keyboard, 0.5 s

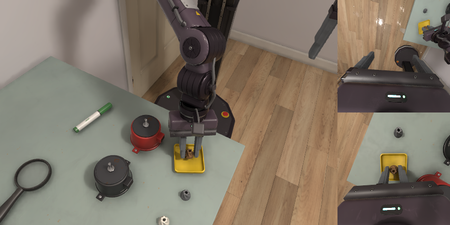R 82 552 326, 3 96 -27, -100 0 -9, 25. L 319 237 325, 0 100 0, -93 0 35, 110. Camera 1384, 4 77 64, 100 -5 0

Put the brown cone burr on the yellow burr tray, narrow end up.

R> f13 x8
